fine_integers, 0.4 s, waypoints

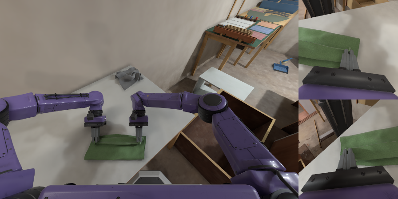R 326 53 839, -79 -1 -62, -1 100 0, 4. L 325 281 839, -79 -1 -62, -1 100 0, 3. Base. Head 0 52. Camera 126 0 1428, 62 0 -78, 0 -100 0
32577,5280,83926,64,-22381,90,365,32486,28126,83914,138,-22374,36,347,0,0,0,-12,9010

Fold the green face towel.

32660,5181,84284,58,-22378,84,106,32409,28103,84361,165,-22393,39,122,0,-1,-4,1,9012
